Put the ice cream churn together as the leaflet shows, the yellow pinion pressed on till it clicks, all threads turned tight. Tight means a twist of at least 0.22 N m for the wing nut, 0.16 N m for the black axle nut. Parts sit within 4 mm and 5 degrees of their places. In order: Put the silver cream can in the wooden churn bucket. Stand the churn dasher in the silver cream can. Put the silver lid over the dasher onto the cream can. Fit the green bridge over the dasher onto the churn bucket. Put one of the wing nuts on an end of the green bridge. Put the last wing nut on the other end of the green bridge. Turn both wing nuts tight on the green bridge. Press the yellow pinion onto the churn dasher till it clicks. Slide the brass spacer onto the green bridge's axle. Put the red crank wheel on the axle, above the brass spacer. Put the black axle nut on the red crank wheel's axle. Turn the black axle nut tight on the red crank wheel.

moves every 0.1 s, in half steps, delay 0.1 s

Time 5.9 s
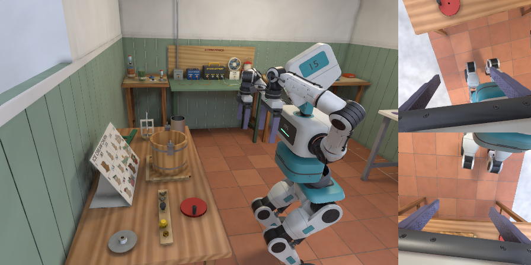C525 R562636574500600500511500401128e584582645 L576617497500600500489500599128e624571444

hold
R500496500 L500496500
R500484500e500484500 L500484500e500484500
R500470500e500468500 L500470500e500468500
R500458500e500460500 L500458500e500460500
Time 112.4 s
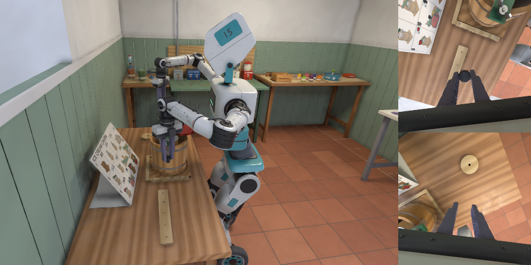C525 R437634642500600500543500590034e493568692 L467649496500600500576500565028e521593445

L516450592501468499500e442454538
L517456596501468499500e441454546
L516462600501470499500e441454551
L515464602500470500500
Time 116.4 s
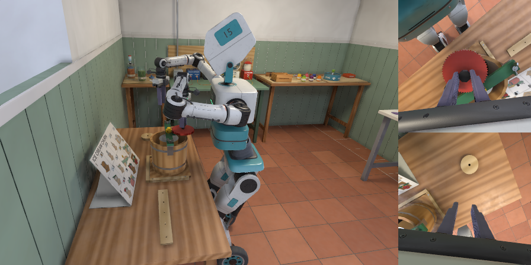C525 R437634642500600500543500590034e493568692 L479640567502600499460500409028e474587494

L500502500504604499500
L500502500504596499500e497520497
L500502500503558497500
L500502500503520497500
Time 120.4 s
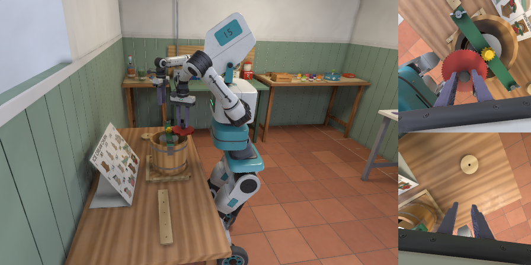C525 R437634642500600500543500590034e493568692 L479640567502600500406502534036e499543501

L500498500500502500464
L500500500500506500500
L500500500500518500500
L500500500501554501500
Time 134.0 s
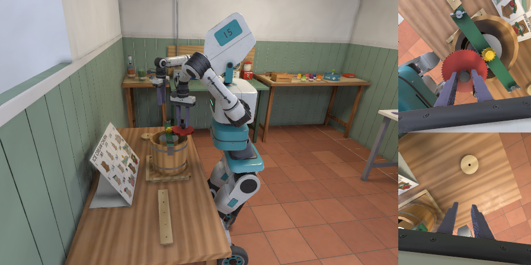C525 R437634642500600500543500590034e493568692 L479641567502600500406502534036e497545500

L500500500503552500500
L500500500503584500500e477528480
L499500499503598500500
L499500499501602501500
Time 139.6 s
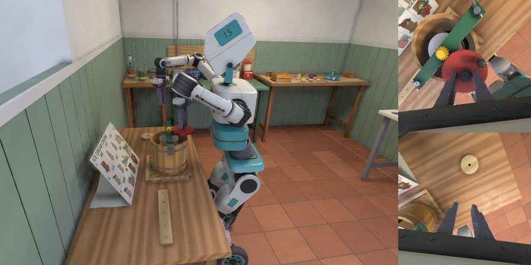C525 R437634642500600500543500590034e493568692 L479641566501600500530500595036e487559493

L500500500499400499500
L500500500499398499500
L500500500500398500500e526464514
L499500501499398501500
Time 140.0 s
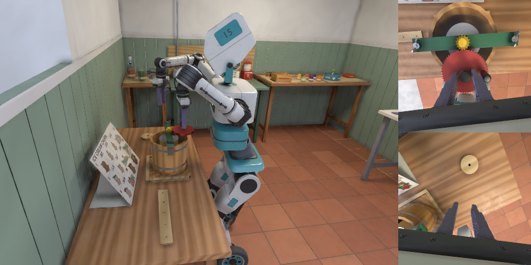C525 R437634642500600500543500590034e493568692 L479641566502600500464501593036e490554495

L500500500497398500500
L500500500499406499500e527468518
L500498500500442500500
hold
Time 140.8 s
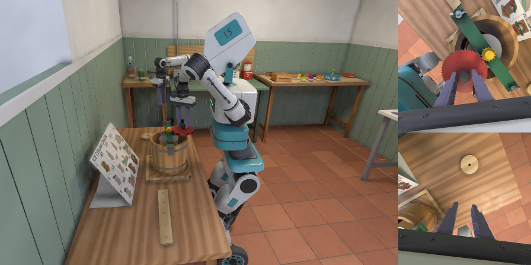C525 R437634642500600500543500590034e493568692 L479641567502600500406502534036e497545499

L500500500500518500500
L500500500500552500500
L500500500503584500500
L500500500503598500500e474534480
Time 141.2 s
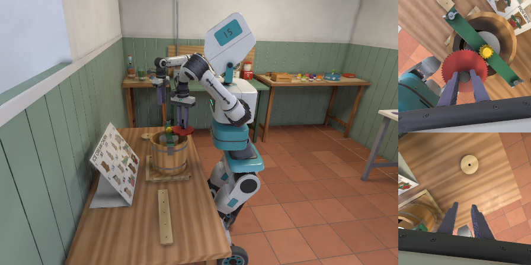C525 R437634642500600500543500590034e493568692 L479641567502600500415502552029e495547498

L500500500503602500500
L500500500503602500500
L500500500503602500500e480532486
L501500499503602500500
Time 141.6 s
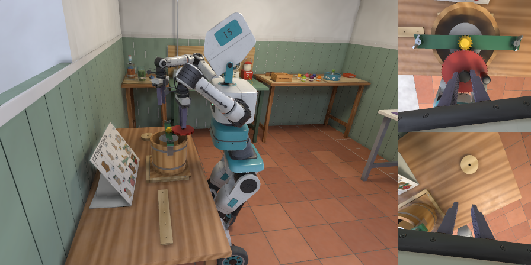C525 R437634642500600500543500590034e493568692 L479641567502600499484501599028e488557495

L501500499503602500500
L501500499504602499500e482534485
L501500499504602499500
L501500499504602499500
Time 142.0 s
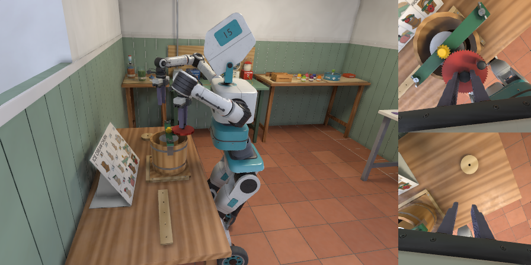C525 R437634642500600500543500590034e493568692 L479641567501600499550501587028e485562493

L501500499503602497500e486534489
L500500497503602497500
L500500497503602497500e487532493
L500500497501600496500
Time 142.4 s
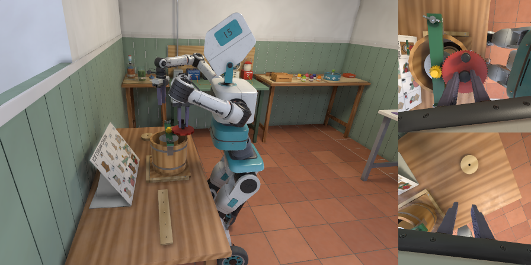C525 R437634643500600500543500590034e493568692 L479641567500600500599500517028e481571492

L500500497501600496500
L500500497500602497500e489528500
L500500497501602499500
L499500499501602499500e492524500
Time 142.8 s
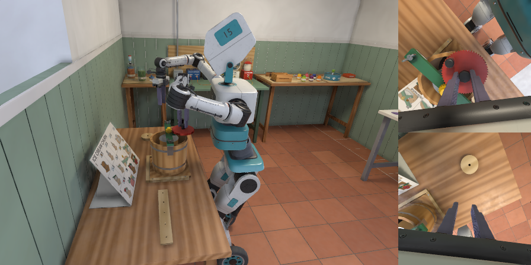C525 R437634642500600500543500590034e493568692 L479641567501600500588499452028e478576491

L499500499500602500500
L499500499500602500500
L499500499500602500500e493522501
L499500499503602500500
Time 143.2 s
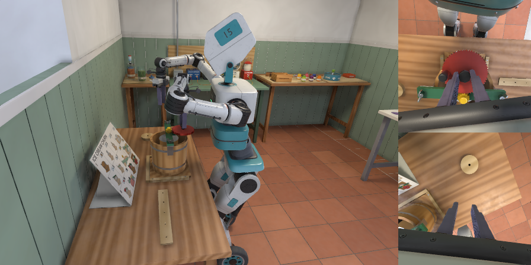C525 R437634642500600500543500590034e493568692 L479641567502600500519500402028e476583492

L499500499503602500500
L499500499503602500500e494522500
L499500499503602500500
L500500500504604499500
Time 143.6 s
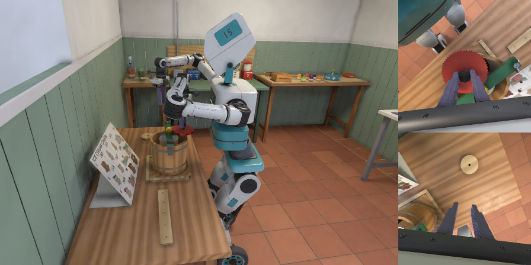C525 R437634642500600500543500590034e493568692 L479641567502600499453500412028e475587493

L500500500504598499500e497518500
L499502501503562500500
L500502500500524500500
L500502500500508500500
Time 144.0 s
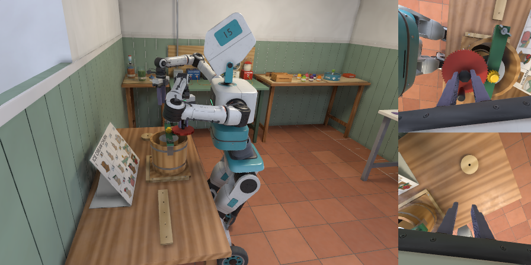C525 R437634642500600500543500590034e493568692 L479641567502600500410502457029e474590493

hold
L499502499500504500516
hold
hold
hold
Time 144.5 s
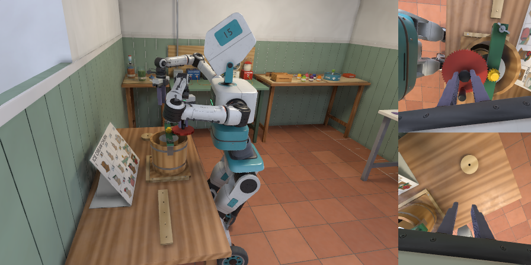C525 R437634642500600500543500590034e493568692 L479641567502600500409502458028e474590493

hold
hold
L501496501
L501486501
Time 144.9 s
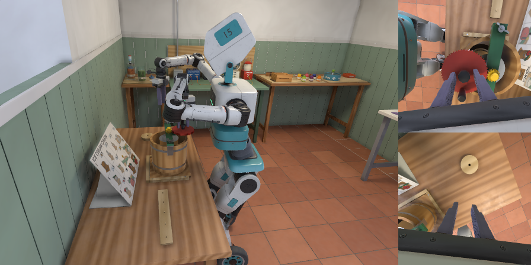C525 R437634642500600500543500590034e493568692 L479641567502600500409502459044e474590493

L500474497
L500464489500496500500e510468490
L497460477500490500500e520452474
L494464455500482500500e527466453
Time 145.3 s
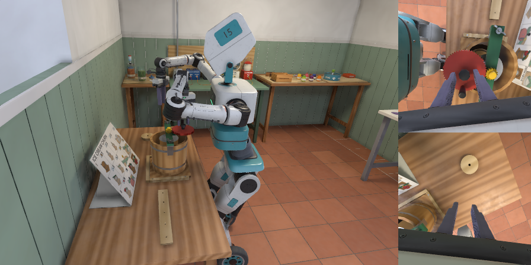C525 R437634642500600500543500590034e493568692 L479635565502600500410501457044e476584491

L491472432500472500500e532486436
L491478418500466500500e538496428
L491482415500466500500e549488422
L490486414499466501500e559480423
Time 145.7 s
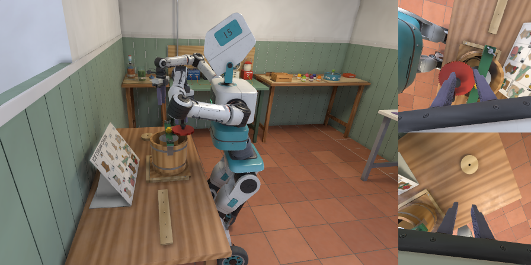C525 R437634642500600500543500590034e493568692 L477630552501600501419501441044e482582479

L490488414497464500500e559488432
L490488414499464499500
L490488414499466501500
L491488418499468501500
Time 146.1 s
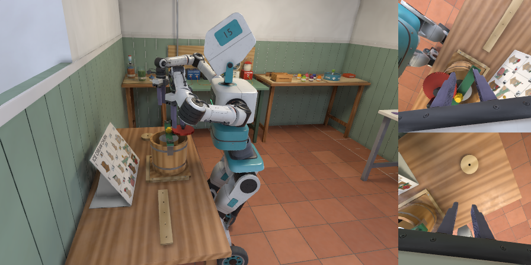C525 R437634642500600500543500590034e493568692 L475627533501600501438501422044e495581463

L491490424497470500500
L493492442497480500500
L494494463
L497496483500498500500
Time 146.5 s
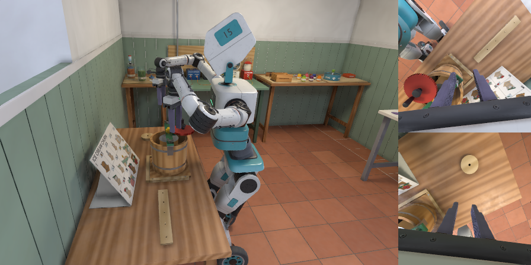C525 R437634642500600500543500590034e493568692 L473624516500600501456501410044e506584454

hold
hold
hold
L500500500
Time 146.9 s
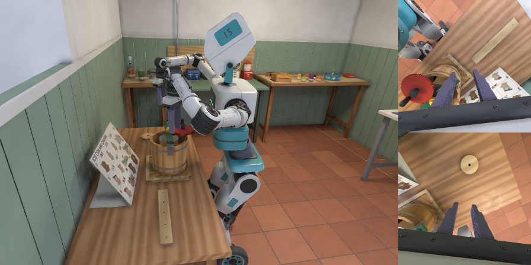C525 R437634642500600500543500590034e493568692 L473624515500600501457501410044e507584453

hold
hold
hold
hold
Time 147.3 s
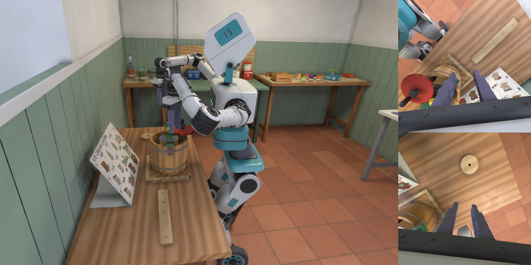C525 R437634642500600500543500590034e493568692 L473624515500600501457501410044e507584453

hold
hold
hold
hold
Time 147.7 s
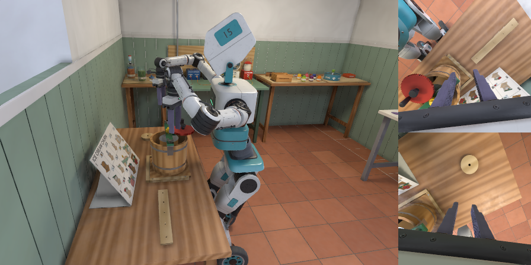C525 R437634642500600500543500590034e493568692 L473624515500600501457501410044e507584453

done
